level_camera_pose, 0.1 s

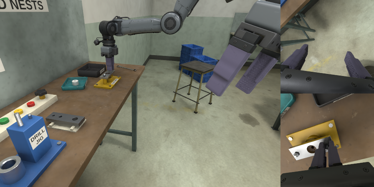R -163 290 872, 0 100 0, 34 0 94, 12. L 167 114 259, -30 95 8, 83 21 52, 94. Camera 364, 1 46 89, 100 -2 0
R459573468500600500534500594012 L542529315470595508583521552094

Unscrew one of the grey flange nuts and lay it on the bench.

R459573468500600500525500597027 L542529315470595508582521552094
